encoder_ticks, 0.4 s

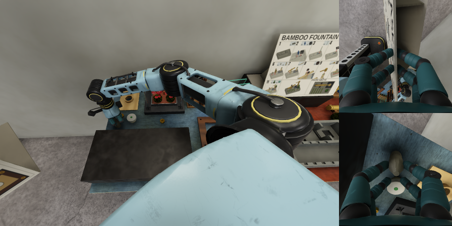R joints 73 13 -93 62 77 -76 66, 541 -56 61, 1 0 -100, 97 -25 1, 23, tips 19 -18 132, 19 21 132, -19 17 131, -19 -17 131. L joints 152 54 -128 70 -64 115 10, 442 421 514, 0 0 -100, 100 0 0, 0, tips 19 4 130, 19 -10 129, -19 -9 130, -19 5 130. Torso joints 753. Base. Head -41 57. Camera 108 -44 640, 41 -36 -84, -65 -76 0
2877,2194,992,2758,2928,1180,2796,23,19,-18,132,19,21,132,-19,17,131,-19,-17,131,3783,2659,588,2849,1324,3362,2167,0,19,4,130,19,-10,129,-19,-9,130,-19,5,130,753,0,0,2048,1585,2694

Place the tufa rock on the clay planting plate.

2877,2195,991,2758,2928,1181,2796,6,19,4,121,19,-13,115,-19,-12,116,-19,12,116,3783,2658,589,2848,1324,3363,2167,0,19,-2,127,19,4,122,-19,9,120,-19,-9,122,753,0,0,2048,1586,2694
